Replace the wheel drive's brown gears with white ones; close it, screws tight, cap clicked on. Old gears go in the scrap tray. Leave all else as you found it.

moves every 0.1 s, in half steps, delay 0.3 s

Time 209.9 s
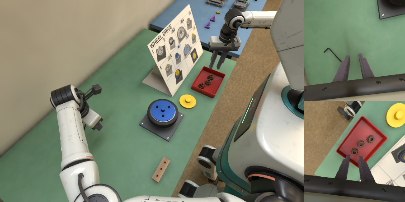C555 R585660416500600500400500503028e660597418 L440662328501598520591507458030e479593252

L446532486504456495500
L473520494502478499500
hold
L499500502499500502500
hold
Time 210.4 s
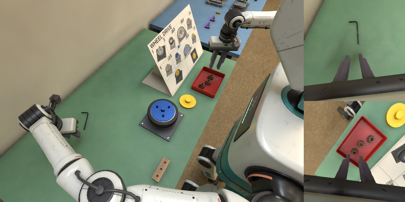C555 R585660416500600500400500503028e660597418 L419670322497597524599499515030e480598260

B500500499
B500500489
B500500472
R502500501 L503500505 B500500458
R504500501 B500500455
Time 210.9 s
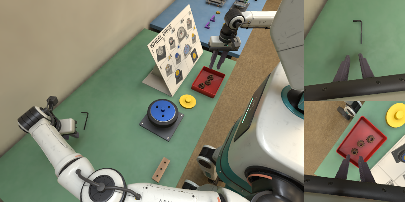C555 R586660416500600500400500503028e662597417 L419670323496597524599500516030e480598261

R502500501 B500500463
L499500498 B500500480
R498500499
R496500499 L497500497
R498500499 L499500498
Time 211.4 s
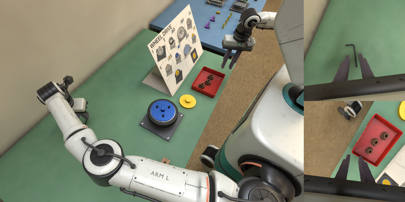C555 R604660417500600500401500517028e679596407 L426670349500597524600500501030e477598278

hold
hold
hold
L499518502500500500488
L498532506
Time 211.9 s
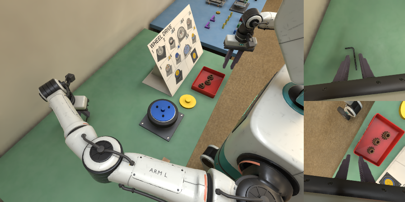C555 R604660417500600500401500517028e678597408 L425670348500597524600500501030e477598277

L498534508
L500530506
L499526502
L499522502
L499514502
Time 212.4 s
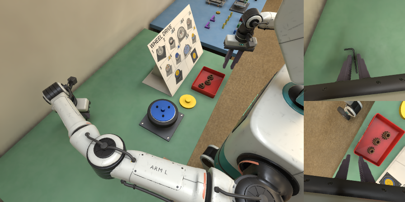C555 R604660417500600500402500517028e678597408 L425677350500597524600500501018e478602280

hold
hold
L500504500500500500482
hold
hold
L498504499
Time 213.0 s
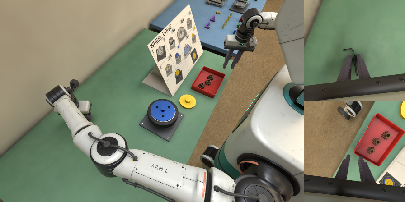C555 R604660417500600500402500517028e678597408 L425680350500597524600500501018e478604282

L498502499
L498492499
L498476499
L498444499
L503420497501500498500
L511410491504494495500
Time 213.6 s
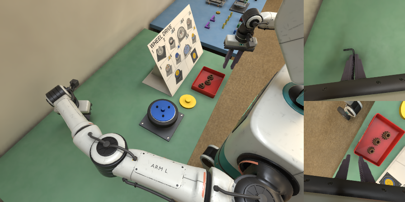C555 R603660417500600500402500517028e678597408 L425679350500597524600500501005e478602281

L523412480507488492500
L543424460513480485500
L559436446517472478500
L565444440519468472500
L568448439517468470500
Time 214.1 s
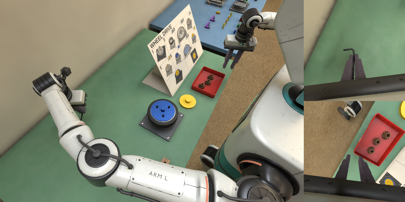C555 R604660417500600500402500517028e678597408 L428657346502596528600496508005e474592265

L570452437516468467500
L571456435516468467500
L571462433516468465500
L574468432515470463500
L575474430514470460500
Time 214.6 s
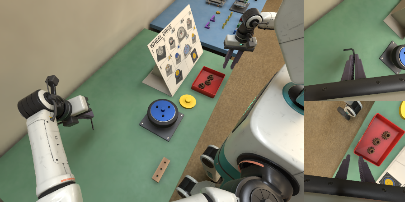C555 R604660417500600500402500517028e678597408 L447642329513588546588468535005e478592231

L574478432514470458500
L565482440513474462500
L551488452509482469500
L528494475505490483500
L509500492
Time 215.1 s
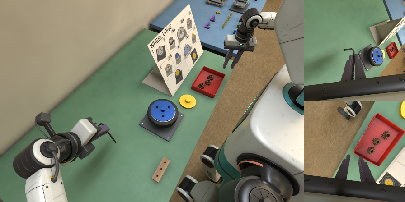C555 R604660417500600500402500517028e678597408 L467634310525573563558437551005e493595204

hold
hold
R477486479495518503494
R453470459488536507500
R438460447485546508500
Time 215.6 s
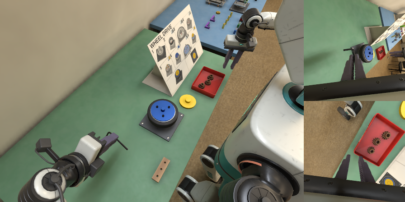C555 R604660417500600500402500517028e678597408 L472633306528568567548429552005e497595200

R430456440483552510500
R425456436481554509500
R425458436479556506500
R425460436476556505500
R423464434474556505500e446494522 L503500503
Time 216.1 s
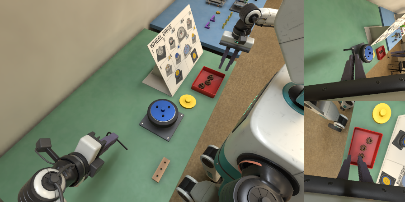C555 R589651404491599489416498554022e667598414 L472633305528568567548429552005e497595200

R423466434472556502500 L520500523
R423466434472556502500 L539498545
R423468434471556500500 L555500562
R422472432468554497500 L565500571
R420474431464554496500 L568498574e472492533
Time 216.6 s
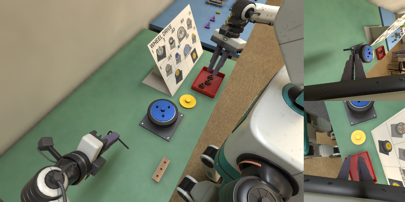C555 R567640385479594474455514588022e651597420 L475633309528568567548429552005e496596201

R421476433464554496500 L568498574
R421480433462552493500 L568500574
R420484433461552491500 L568500574
R420486433460550488500 L568500574
R421488433458548488500 L567500571
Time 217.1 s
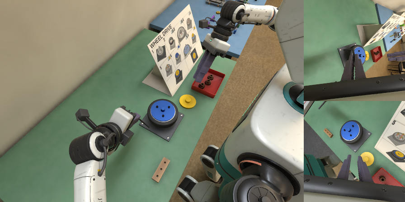C555 R546633366466585460504544590022e633597422 L493633329528569567548430552005e487595212

R431490443463542491500 L555500562e473470565
R446494457471534494500e468504495 L542498548
R471496477484520497500 L522498523
R492498493 L507500506
R498500499500500500500
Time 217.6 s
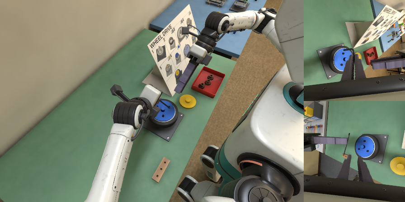C555 R525629348455573448544569558022e617598421 L511633348528569567548429552005e478590230

R499502502 L498500499
hold
hold
hold
R490514491
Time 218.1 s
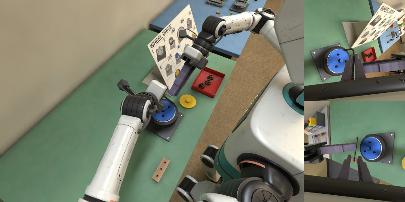C555 R522629347453571448548571552022e616598421 L513633350528568567548429552005e478590231

R481526480
R480528477
R484524483
R492514491
R497504497
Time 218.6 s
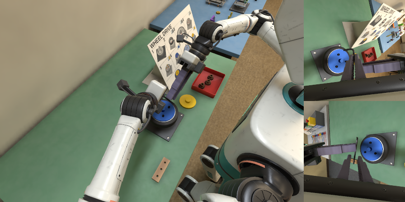C555 R519633343453571448548570552022e612600420 L512633350528568567548429552005e478590231

hold
R500500500499500502478
hold
hold
hold
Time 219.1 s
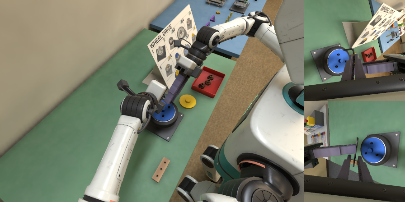C555 R518635342452571448547571552022e611601419 L512633350528568567548429552005e478590231

hold
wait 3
L500500500498500499515
hold
hold
hold
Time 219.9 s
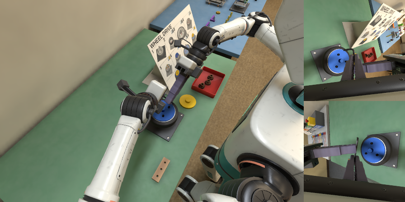C555 R518635342452570448547571552004e611601419 L512633350528568567548429552005e478590231

L498492493
L493480481
R500500500 L476480462
L454490443
R495502503510490503500 L439498432
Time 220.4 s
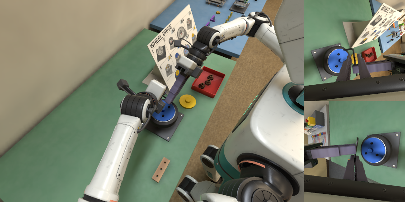C555 R518635342452570447547571552004e611601419 L512632349528569567548430553020e478590229

R490506507522470511500 L435500429
R484508512534452518500 L435502429
R482508513541442522500 L435502429
R479508515545438525500 L435500429
R478508517547436526500 L435500429
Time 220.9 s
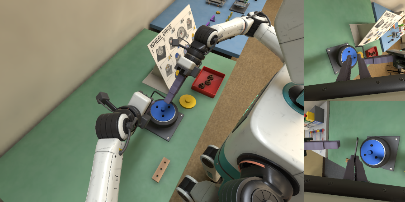C555 R517636343456574449534566567004e607600418 L498630332528569567547429552020e488594211

R480508517547434524500 L435500429
R478510517545434524500 L435500429
R476510518540430520500 L443502438
R475510520537426517500 L454502449
R475510520535426514500 L470500468500500500500
